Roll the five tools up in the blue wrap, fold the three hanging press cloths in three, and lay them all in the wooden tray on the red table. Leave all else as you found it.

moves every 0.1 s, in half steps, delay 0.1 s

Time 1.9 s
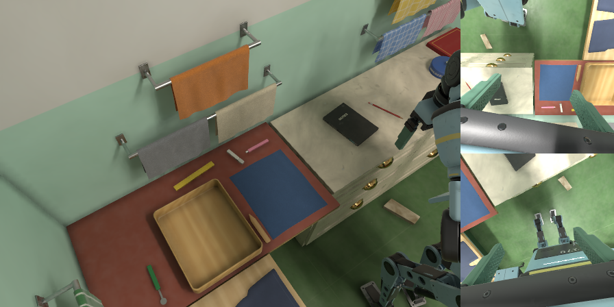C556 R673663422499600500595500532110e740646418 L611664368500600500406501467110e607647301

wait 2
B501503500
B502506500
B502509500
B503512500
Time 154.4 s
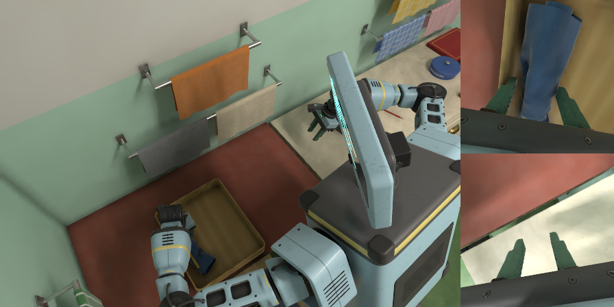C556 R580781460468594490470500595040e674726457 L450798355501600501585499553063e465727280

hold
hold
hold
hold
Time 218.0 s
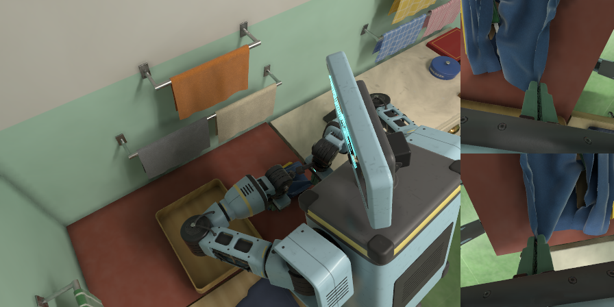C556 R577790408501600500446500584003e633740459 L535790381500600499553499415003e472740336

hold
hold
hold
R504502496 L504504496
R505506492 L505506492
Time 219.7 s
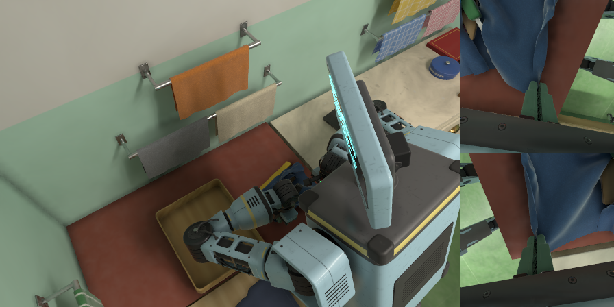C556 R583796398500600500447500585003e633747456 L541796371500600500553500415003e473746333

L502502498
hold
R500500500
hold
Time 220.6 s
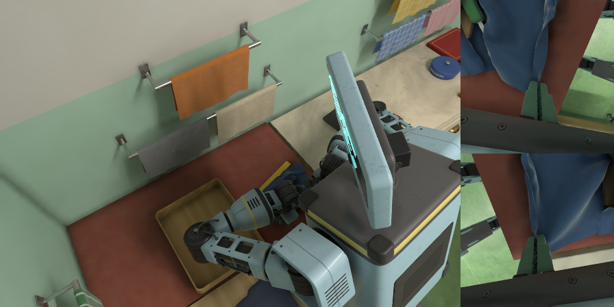C556 R583797398500600500447500585003e633748456 L541797371500600500553500415003e473746333

hold
hold
hold
hold
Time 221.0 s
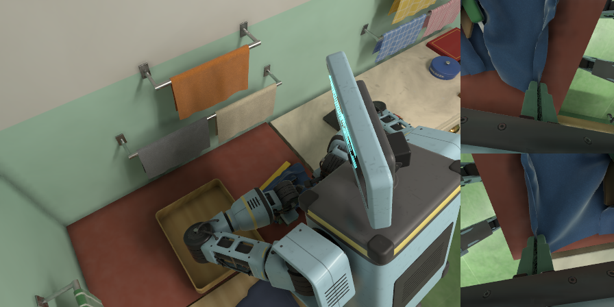C556 R583797398500600500447500585003e633748456 L541797371500600500553500415003e473746333

hold
hold
hold
hold
hold
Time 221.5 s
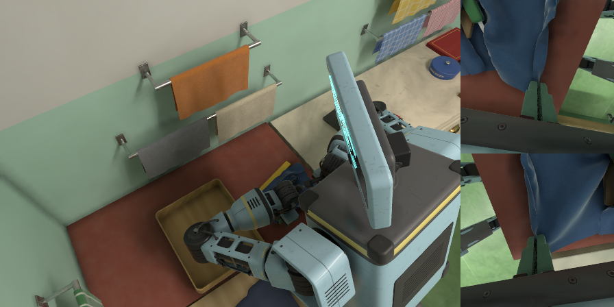C556 R583797398500600500447500585003e633748456 L541797371500600500553500415003e473746333

hold
hold
hold
hold
hold
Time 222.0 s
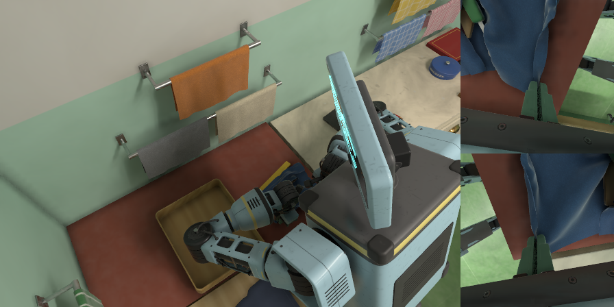C556 R583797398500600500447500585003e633748456 L541797371500600500553500415003e473746333

hold
hold
hold
hold
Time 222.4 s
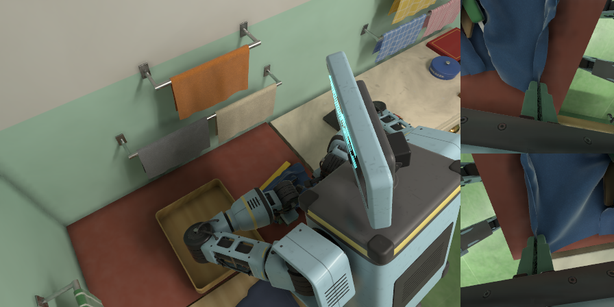C556 R583797398500600500447500585003e633748456 L541797371500600500553500415003e473746333

hold
hold
hold
hold
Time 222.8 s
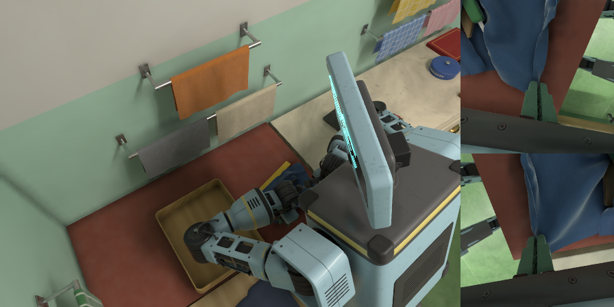C556 R583797398500600500447500585003e633748456 L541797371500600500553500415003e473746333

hold
R502504498 L502504496
R503508494 L503508494
R505512492e498504498 L507512489
R505516492e500504498 L507516487
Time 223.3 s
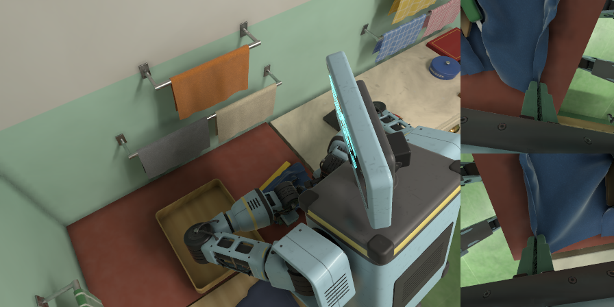C556 R584798397500600500447500585003e633748456 L542798370500600500553500415003e474748332

R507518491 L507518487
R507516489 L507516489
R505512492 L505512492
R503508494 L503508494
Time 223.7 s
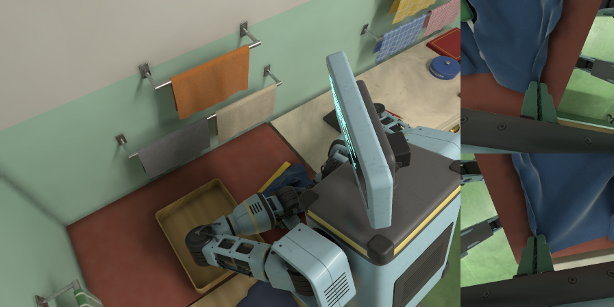C556 R585802395500600500447500585003e633750455 L544802367500600500553500415003e474750331

hold
R500502500
L500500500
R500500500
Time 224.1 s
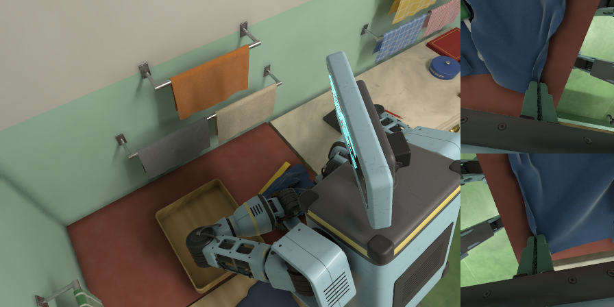C556 R585802394500600500447500585003e633751454 L544802367500600500553500415003e475750331

hold
hold
hold
hold
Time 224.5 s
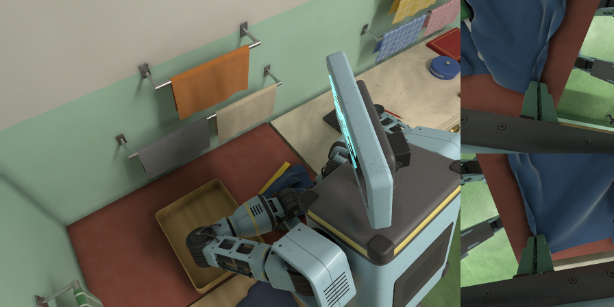C556 R585802394500600500447500585003e633751454 L544802367500600500553500415003e475750331

hold
L500500500500500502509
L500496500500500502524
L500482500
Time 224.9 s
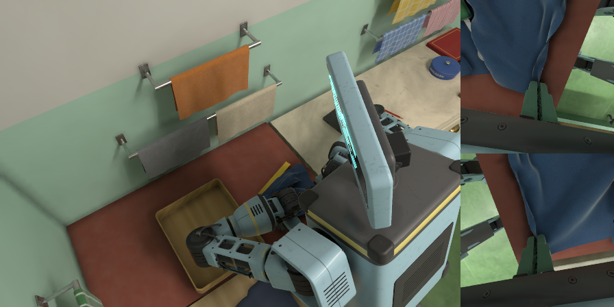C556 R585802394500600500447500585003e633751454 L544802367499600500553500415011e475750331

L500466502500500500516
L497442506e492468521
L493422513500500500503e488454527
L487420531e485436533
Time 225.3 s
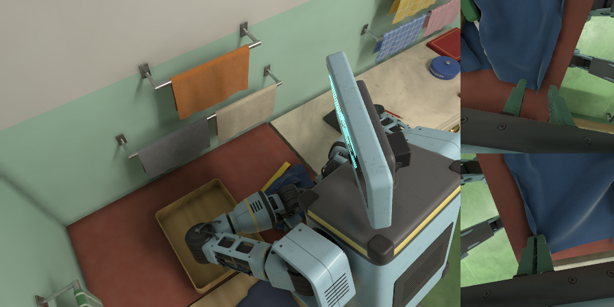C556 R585802394500600500447500585003e633751454 L543792367499600500553501415037e473744335

L478432550e485426531
L472444567e490438527
L468454575500500498504e496458520
L470468575
